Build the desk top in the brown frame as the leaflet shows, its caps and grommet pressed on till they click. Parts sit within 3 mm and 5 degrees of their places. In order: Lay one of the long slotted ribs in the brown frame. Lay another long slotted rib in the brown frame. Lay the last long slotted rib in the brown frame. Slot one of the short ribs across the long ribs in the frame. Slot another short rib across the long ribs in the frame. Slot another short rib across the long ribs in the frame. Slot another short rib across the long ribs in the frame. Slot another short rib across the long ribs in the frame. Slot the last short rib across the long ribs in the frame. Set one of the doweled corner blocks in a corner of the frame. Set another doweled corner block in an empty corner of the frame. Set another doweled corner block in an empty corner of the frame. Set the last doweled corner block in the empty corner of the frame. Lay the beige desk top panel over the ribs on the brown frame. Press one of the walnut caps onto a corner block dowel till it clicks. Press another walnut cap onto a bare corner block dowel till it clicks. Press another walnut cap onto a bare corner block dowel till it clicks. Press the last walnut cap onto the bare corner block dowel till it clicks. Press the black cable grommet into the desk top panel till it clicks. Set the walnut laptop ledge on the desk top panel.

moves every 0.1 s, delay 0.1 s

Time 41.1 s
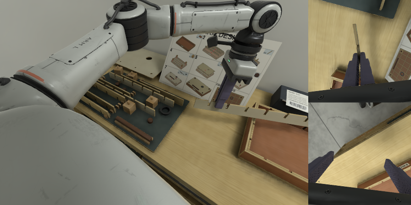C546 R611577217500600500472500596128e604528141 L555588330494599487520514597005e487525333 E541546

B500500429
B500500431
B500500436
B500500443
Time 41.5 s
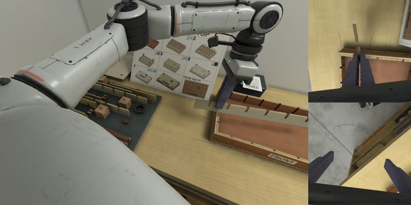C546 R611577217500600501472500596128e604529142 L555588330494599487520514597005e487525333 E541546

B500500453
B500500466
R500500501 L499500501 B500500480
hold
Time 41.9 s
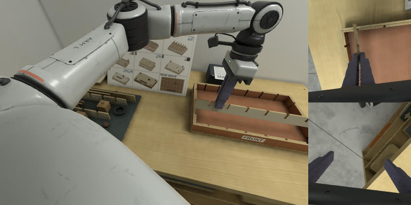C546 R611577217500600501472499596128e605528144 L555588330494599488520513597005e484525334 E541546

R500500502 L499500501
R500500501
hold
hold
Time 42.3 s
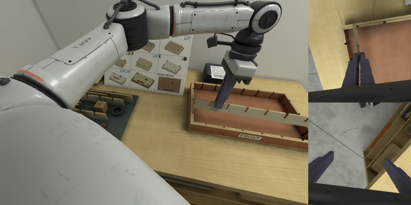C546 R611577218500600500472500596128e606528145 L554588330494599487520513597005e483525334 E541546

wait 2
L500500500
L500503499
L500505499
L501505499500501500500
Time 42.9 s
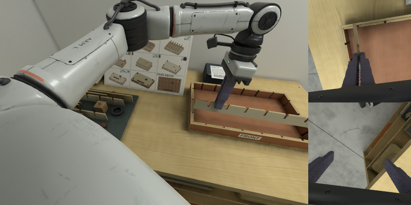C546 R611577218500600500472500596128e606528145 L554590330494599488520513597005e483526334 E541546

L501505500
L500506500500500501500
L500506500
L500505500
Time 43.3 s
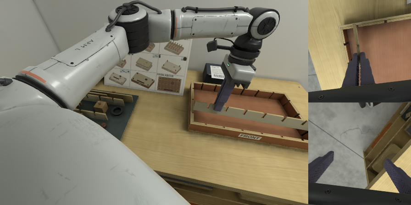C546 R611577218500600500472500596128e606528145 L554592329493599488520514597005e484527333 E541546

L500504501500500500500
L500502502500499501500
L500501502500498502500
L500501502501498502500
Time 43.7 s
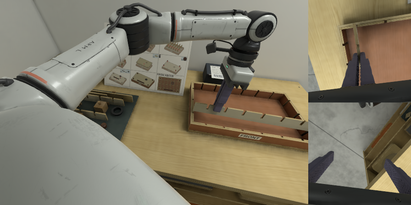C546 R611577218500600500472500596128e606528145 L555593330493599487519514597005e485528333 E541546

L499502501502499502500
L500502499503499501500
L501503498503499500500
L503504498503500500500
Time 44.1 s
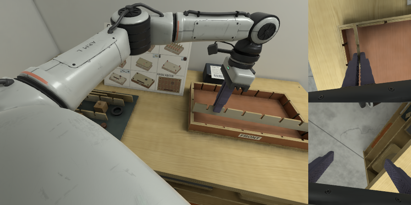C546 R611577218500600500472500596128e606528145 L555594330492599491519511598005e485528333 E541546

L503504498501500500500
L502503498499500500500
L502503499498499499500
L502503499
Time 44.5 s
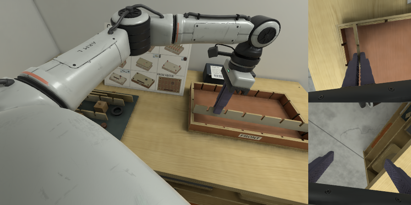C546 R611577218500600500472500596128e606528145 L555595329493599491519510598005e485528333 E541546

L502503500498500500500
L503502501498500500500
L503501502498501500500
L503501503
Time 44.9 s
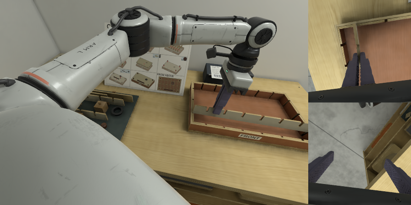C546 R611577218500600500472500596128e606528145 L555596330493599490520512597005e485529334 E541546

L503502504500501499500
L502503502502500499500
L500504501504500498500
L499504500505500498500
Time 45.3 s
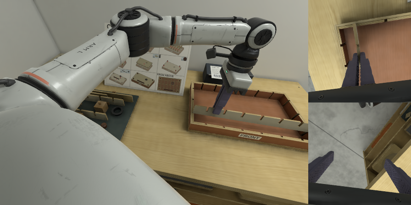C546 R611577218500600500472500596128e606528145 L555597330494600492520509598005e484529334 E541546

L499504500505500499500
L499504500504500500500
L499505500503500501500
L499505499503500500500
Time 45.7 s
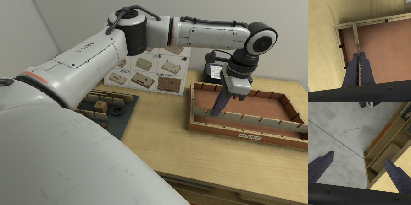C546 R611577218500600500472500596128e606528145 L555599330495600499520502598005e483529334 E541546

L499506499503500500500
L499506500
L499506500500500501500
L498506500
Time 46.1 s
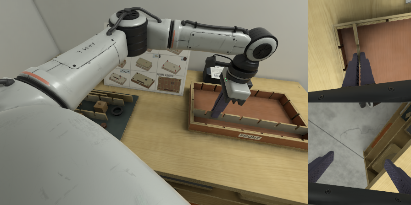C546 R611577218500600500472500596128e606528145 L555601330494600502520500598005e484529334 E541546

L498506500500500501500
L498506500e502498499
L498506500e502498499
L498506500e498504501
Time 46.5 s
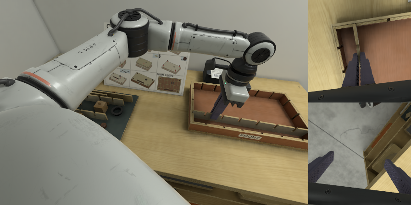C546 R611577218500600500472500596128e606528145 L555603330494600502520500598005e484529334 E541546

L499507500e500504500
L499507500500500500500
hold
L499502500
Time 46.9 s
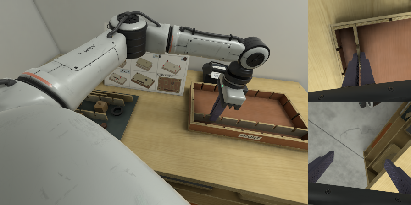C546 R611578218500600500472500596128e606528145 L555606330496600501520499598005e483531335 E541546

hold
hold
L500500500500500500500
hold
hold
hold
L500500500500500500515
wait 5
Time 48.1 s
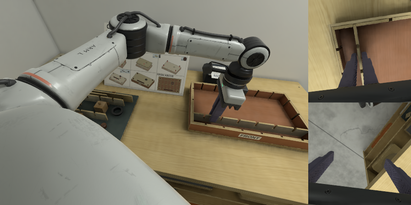C546 R611578218500600500472500596128e606528145 L555606329496600502520499598020e483531335 E541546

L500498500
L500489500500500501500
L497479501
L489473503
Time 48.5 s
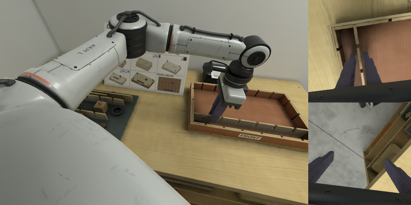C546 R611578218500600500472500596128e606528145 L554602329495600501520499598020e483529334 E541546

L477473506
L459483510499500500500
L443494513499500500500e442496516
L435499515e436496512
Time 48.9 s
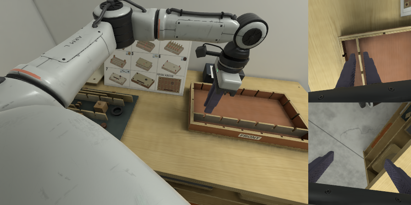C546 R611578218500600500472500596128e606528145 L541593333496600501520500598020e465525340 E541546

L433500514
L434500514
L434500515499500500500
L433500516
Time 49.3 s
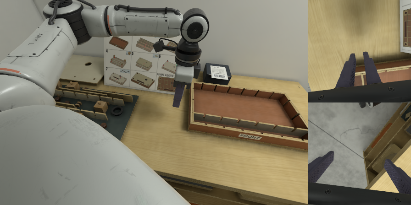C546 R611577218500600500472500596128e606528145 L512593339497600501520500598020e435527340 E541546

L433500515
L434499515
L434499515
L434499515
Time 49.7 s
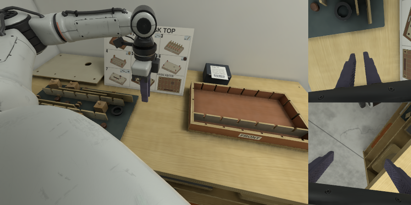C546 R611577218500600500472500596128e606528145 L482592346497600500520500598020e408532330 E541546

L434499516500500500500
L435499515
L434500515
L434499516e473513465
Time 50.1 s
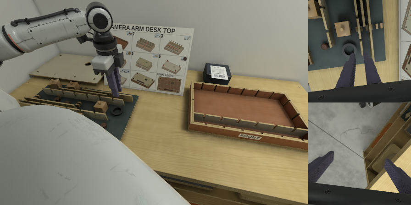C546 R611577218500600500472500596128e606528145 L454592352499600500520500598020e389537313 E541546

L434499515500499501500e478515467
L435499515
L435500515500500500500
L434500515
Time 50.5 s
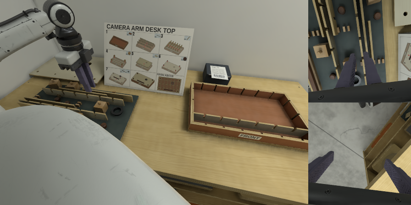C546 R611578218500600500472500596128e606528145 L424592359499600500520500598020e380542299 E541546

L435499516
L435499516500500501500
L436499516
L441500515
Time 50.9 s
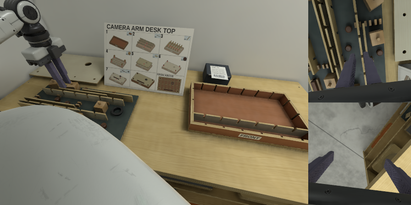C546 R611578218500600500472500596128e606528145 L392591366500600499520501598020e378541295 E541546

L452504513
L472511509
L489516505
L498511503
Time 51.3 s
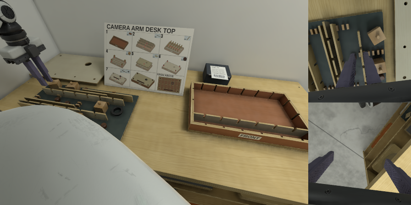C546 R611578218500600500472500596128e606528145 L378595369499600499520501598020e378540296 E541546

L500503501500500500500
hold
hold
hold
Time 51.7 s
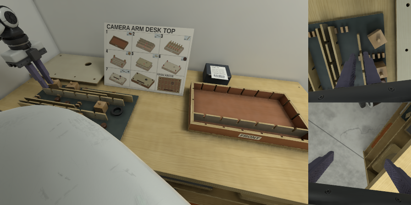C546 R611578218500600500472500596128e606528145 L378597370499600499520501598020e378540296 E541546

hold
L501507502501500500500
L501514502
L500518501
L500519501
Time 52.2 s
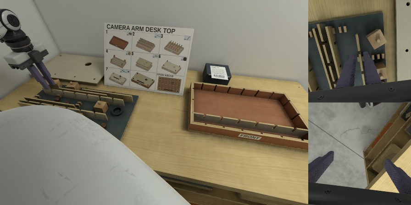C546 R611578218500600500472500596128e606528145 L378602370499600500520500598020e378541295 E541546

L500517501
L500514500
L500508500
hold
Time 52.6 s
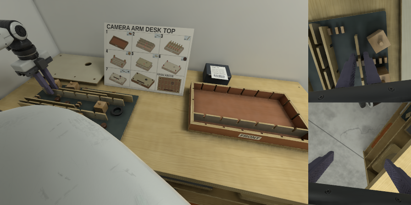C546 R611578218500600500472500596128e606528145 L378608370499600500520500598020e378541295 E541546

L500500500
L500500500500500500480
hold
hold
hold
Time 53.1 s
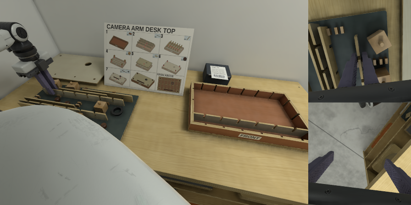C546 R611578218500600500472500596128e606528145 L378608370499600500520500598005e378541295 E541546

hold
hold
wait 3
L500490500
L500479500
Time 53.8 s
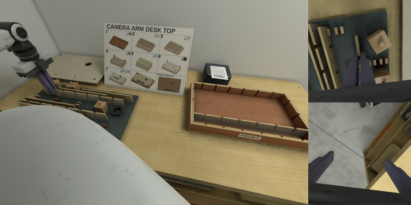C546 R611578218500600500472500596128e606528145 L378607370499600500520500598005e378541295 E541546

L501468500e501499502
L503463500e502500504
L516467498
L532476496499500500500
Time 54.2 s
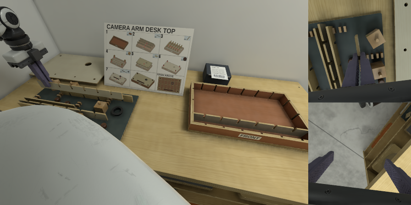C546 R611578218500600500472500596128e606528145 L379593370499600501520499598005e379540296 E541546

L548487494
L558495493498500500500e503492508
L563499492e506492513
L565500492498500499500e509496518
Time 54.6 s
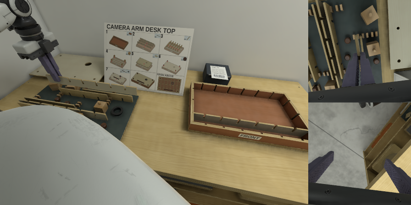C546 R611578218500600500472500596128e606528145 L401588368498600499520501598005e380538300 E541546

L565499492498500499500
L564499492
L564498493498501500500
L565498493
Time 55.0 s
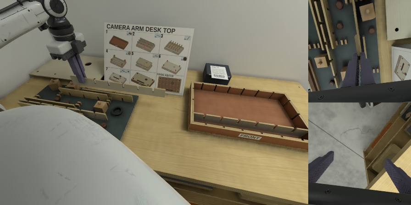C546 R611577218500600500472500596128e606528145 L429587364497600497519503598005e387536311 E541546

L564499492498500499500
L564499492498500499500
L564498493498500499500e536494532
L564498493498500500500e540492530
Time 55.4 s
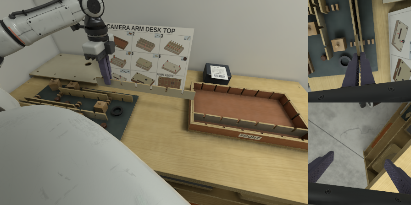C546 R611577218500600500472500596128e606528145 L458587361496600495520506598005e401534326 E541546

L563498493e543491528
L563498492499500500500e546493525
L563498492498500499500e550493522
L564499492
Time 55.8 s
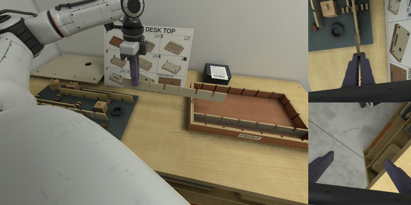C546 R611578218500600500472500596128e606528145 L486586357495600492519509598005e423530337 E541546

L564498493499501500500
L563498492499501500500
L563499492499500499500
L563499493499500499500
